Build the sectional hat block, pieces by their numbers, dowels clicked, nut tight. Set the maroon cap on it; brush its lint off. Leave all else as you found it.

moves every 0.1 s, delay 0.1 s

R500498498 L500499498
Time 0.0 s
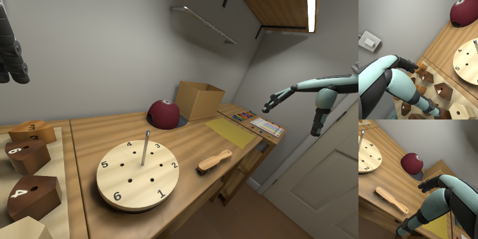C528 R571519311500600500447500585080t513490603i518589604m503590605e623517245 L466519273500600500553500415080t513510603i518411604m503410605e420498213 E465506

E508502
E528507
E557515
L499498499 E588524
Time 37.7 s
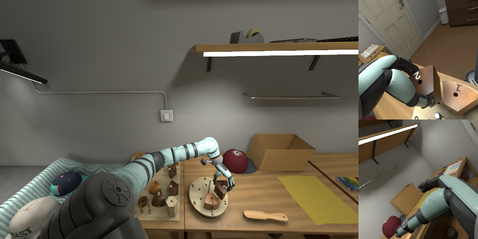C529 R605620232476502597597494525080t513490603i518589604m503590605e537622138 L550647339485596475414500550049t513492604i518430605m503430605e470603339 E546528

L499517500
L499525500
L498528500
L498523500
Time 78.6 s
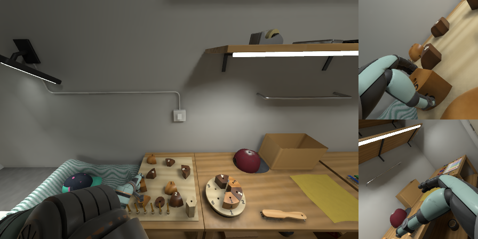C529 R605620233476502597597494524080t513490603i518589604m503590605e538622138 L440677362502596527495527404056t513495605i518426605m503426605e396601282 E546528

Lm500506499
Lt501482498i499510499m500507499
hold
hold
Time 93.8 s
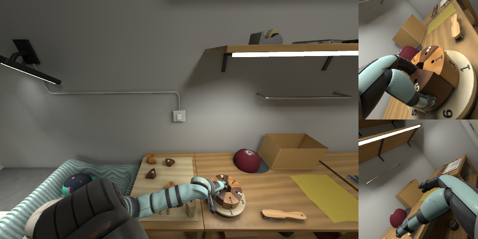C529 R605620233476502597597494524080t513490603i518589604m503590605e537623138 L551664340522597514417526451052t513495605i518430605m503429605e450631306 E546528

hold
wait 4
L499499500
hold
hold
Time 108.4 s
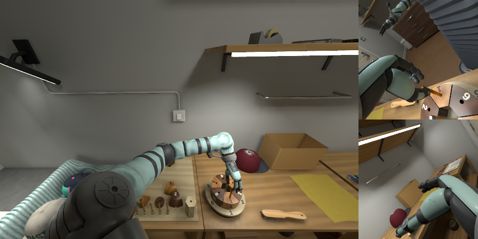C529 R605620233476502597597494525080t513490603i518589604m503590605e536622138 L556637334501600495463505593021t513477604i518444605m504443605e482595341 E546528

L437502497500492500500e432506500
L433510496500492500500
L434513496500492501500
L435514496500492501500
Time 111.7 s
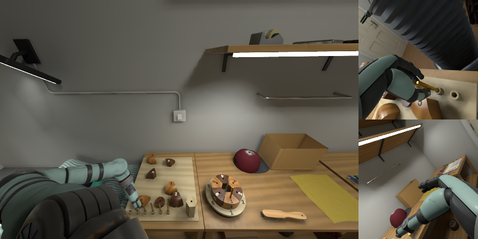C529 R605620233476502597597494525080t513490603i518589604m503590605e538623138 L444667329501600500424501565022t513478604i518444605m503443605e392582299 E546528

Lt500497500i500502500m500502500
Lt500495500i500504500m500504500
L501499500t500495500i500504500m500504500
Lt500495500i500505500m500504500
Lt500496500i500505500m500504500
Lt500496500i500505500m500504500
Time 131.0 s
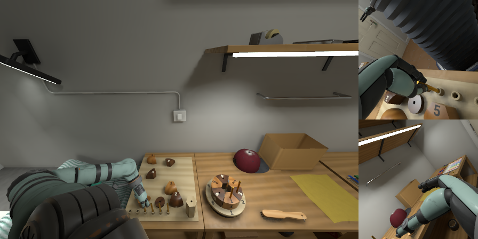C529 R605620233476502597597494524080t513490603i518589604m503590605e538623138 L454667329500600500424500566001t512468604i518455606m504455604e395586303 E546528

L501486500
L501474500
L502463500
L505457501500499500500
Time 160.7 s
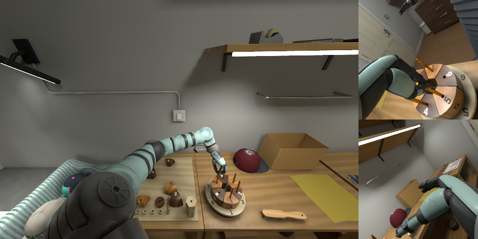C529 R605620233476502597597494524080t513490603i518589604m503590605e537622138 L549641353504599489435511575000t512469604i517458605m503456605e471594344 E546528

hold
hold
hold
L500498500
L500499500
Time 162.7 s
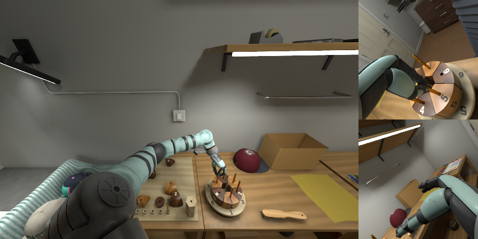C529 R605620233476502597597494524080t513490603i518589604m503590605e537622138 L550645354504599489435511575001t512471604i517459605m503454605e472596343 E546528

Lt500507500i500483499m500492500
Lt500505500i500487499
L499492499t500501500i500493499
L499480499
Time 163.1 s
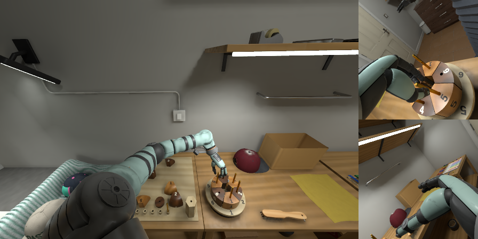C529 R605620233476502597597494525080t513490603i518589604m503590605e537622138 L550645354504599489435511575018t512477604i517446605m503447605e472596343 E546528

L489475496501499500500t500501500i500499500m500497500
L470481488501498500500
L453493481502497501500
L445507478502496501500
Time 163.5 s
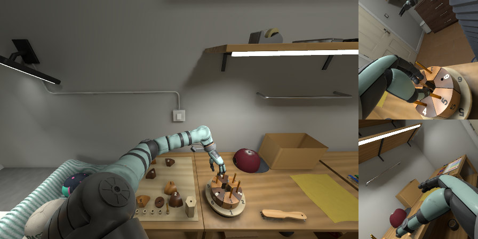C529 R605620232476502597597494525080t513490603i518589604m503590605e536622138 L543637351504599491434510574020t512477604i517444605m503444605e462592345 E546528

L441517477502496501500
L441521476502497501500
L442521476502497502500
L443520477502496502500
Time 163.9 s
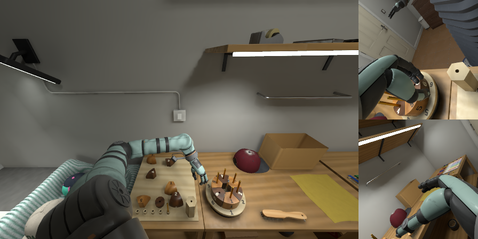C529 R605620233476502597597494525080t513490603i518589604m503590605e538622138 L519643342504600496429506571022t512478604i517443605m503443605e435591339 E546528

L443520477502496502500
L444520477501497502500
L452520480501498502500
L466519487501498501500
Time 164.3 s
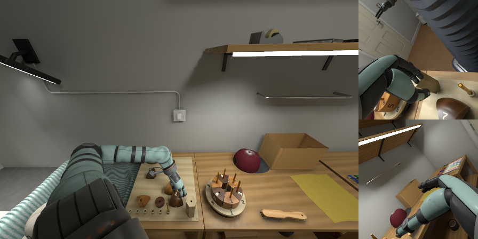C529 R605620233475502597597494525080t513490603i518589604m503590605e537622138 L493652332502600499425502566022t512478604i517443605m503443605e413583328 E546528

L481514492501499501500
L493506497
hold
hold
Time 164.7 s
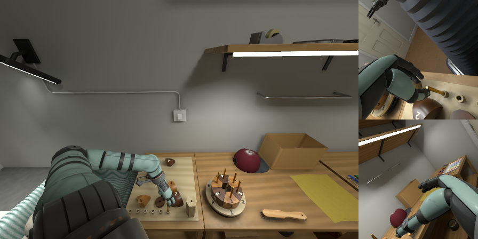C529 R605620233476502597597494524080t513490603i518589604m503590605e538622138 L483659328501600501424500565022t512478604i517443605m503443605e407581323 E546528

hold
hold
hold
L502499500
hold
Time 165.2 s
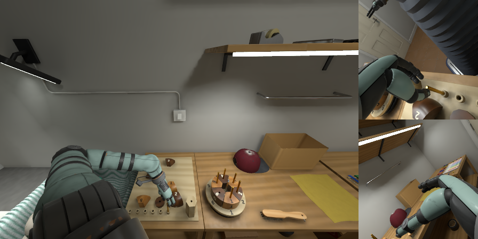C529 R605620233476502597597494524080t513490603i518589604m503590605e538622138 L483659328500600501424500565022t512478604i517443605m503443605e407581323 E546528

hold
hold
L500508501
L500516501499500500500
L501516500
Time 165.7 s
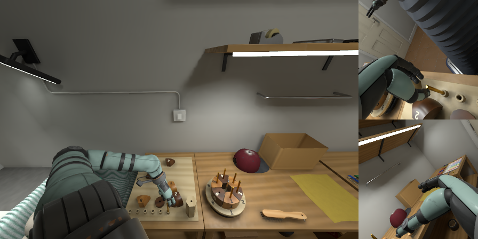C529 R605620233476502597597494524080t513490603i518589604m503590605e537622138 L483661329500600501424500565022t512478604i517443605m503443605e408583323 E546528

L501512500
L501506500
hold
hold
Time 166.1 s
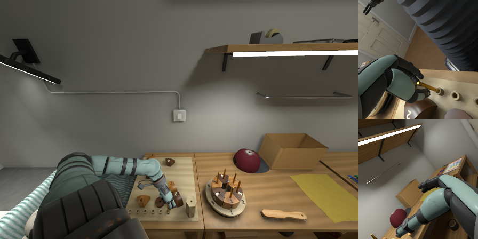C529 R605620233476502597597494524080t513490603i518589604m503590605e538622138 L484666328500600500424501565022t512478604i517443605m503443605e409588322 E546528

Lt500498500i500501500m500503500
L500499500t500496500i500503500m500505500
hold
Lt500496500i500503500m500505500
Lt500497500i500503500m500505500
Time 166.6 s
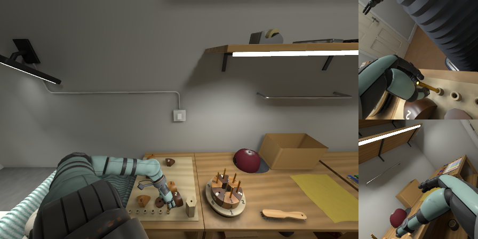C529 R605620233476502597597494524080t513490603i518589604m503590605e538622138 L484666329500600500424500565016t512475604i517446605m503447605e409588322 E546528

Lt500497500i500503500m500505500
Lt500497500i500503500m500505500
Lt500497500i500504500m500505500
Lt500497500m500505500
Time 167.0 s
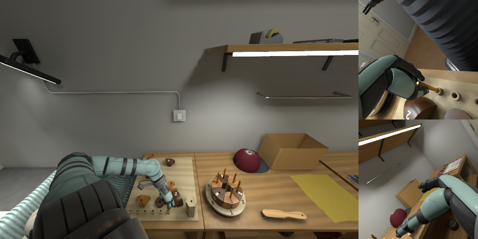C529 R605620233476502597597494524080t513490603i518589604m503590605e537622138 L484666329500600500424500565008t513472604i517449605m503453605e409588322 E546528

Lt500497500i500504500m500504500
Lt500496501i500504501
Lt500499500i500504500
Li500502500
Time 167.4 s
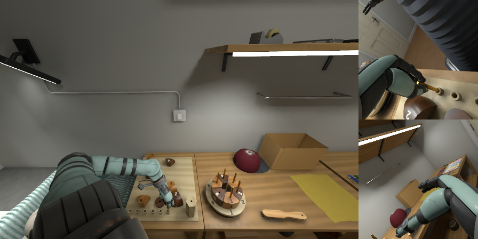C529 R605620233476502597597494524080t513490603i518589604m503590605e537622138 L484666329500600500424500565002t513469605i517452606m503457606e409588322 E546528

Lt500496498i500502498m501503499
Lm501502499
Lt501494499i500503499m500503499
hold
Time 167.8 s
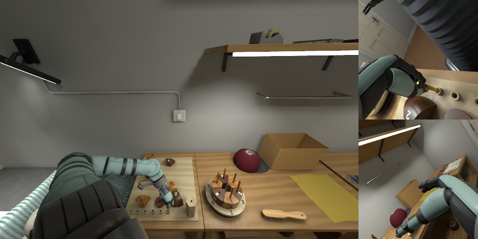C529 R605620233476502597597494524080t513490603i518589604m503590605e537622138 L484666329500600500424500565001t513469604i517453605m504458606e409588322 E546528

hold
Lt500496499
L501497500
L501487500
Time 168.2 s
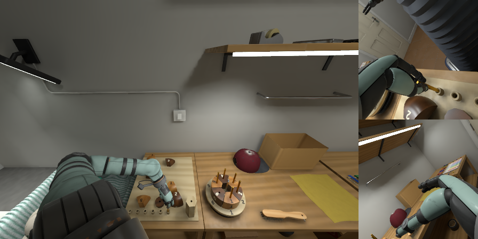C529 R605620233476502597597494524080t513490603i518589604m503590605e537622138 L484666329500600500424500565000t513468605i518453606m503459605e409588322 E546528

L501475500
L501465500
L504459500500499500500
L519457502500498500500
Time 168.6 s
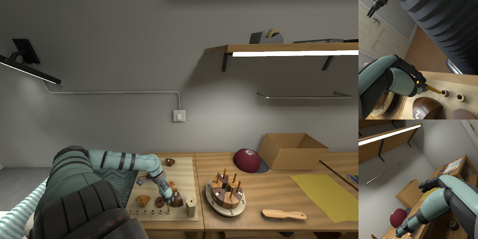C529 R605620233476502597597494525080t513490603i518589604m503590605e538622138 L484657329500600500424500565000t513468605i518453606m503460605e408580324 E546528

L534458505499498500500i500504498m501500500
L545462508499497499500
L551469510499495499500
L556481510499495499500
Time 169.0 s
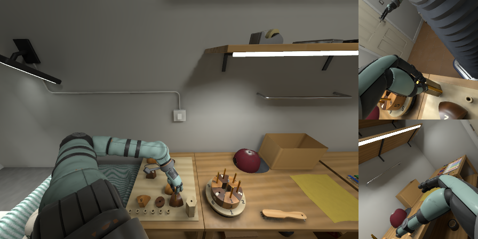C529 R605620233476502597597494524080t513490603i518589604m503590605e538622138 L497639331501600500422500562000t513468605i518453605m504459605e414573331 E546528

L559492510500495498500
L561497510500495498500
L561499510500494498500
L559500510500494498500
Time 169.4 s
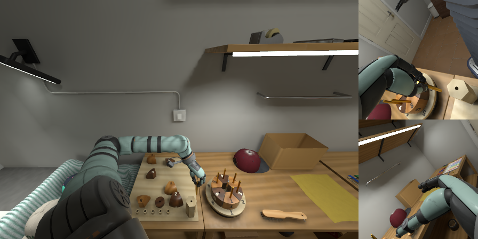C529 R605620233476502597597494524080t513490603i518589604m503590605e537622138 L522634335502600499417502556000t513468605i518453605m504459605e433585340 E546528

L555500509500495498500
L543500507501496498500
L529500504501497499500
L514499502
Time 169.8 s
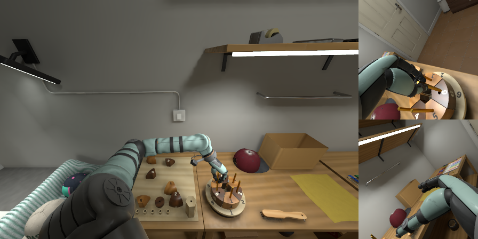C529 R605620233476502597597494524080t513490603i518589604m503590605e537622138 L546635339503600499413504550000t513468605i518453605m504459605e453592344 E546528

L503499500
hold
hold
hold
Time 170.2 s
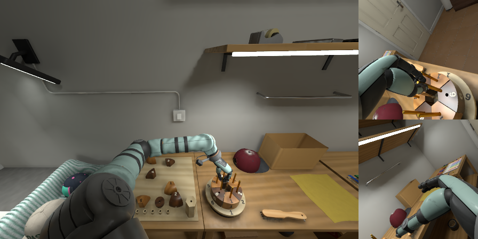C529 R605620233476502597597494525080t513490603i518589604m503590605e537622138 L550635340504600499413504548000t513468605i518453605m504459605e457593344 E546528

hold
L500502499503500501500
L499506499505500501500
L499507499503500501500
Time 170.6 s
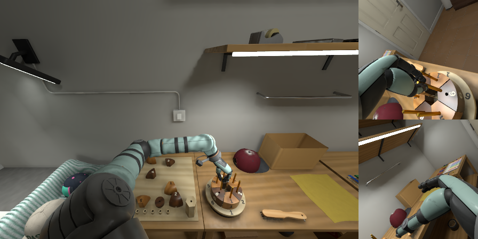C529 R605620233476502597597494525080t513490603i518589604m503590605e537622138 L550635340503600501413502548000t513468605i518453605m504459605e457593344 E546528

L499507499
L499504499
hold
hold
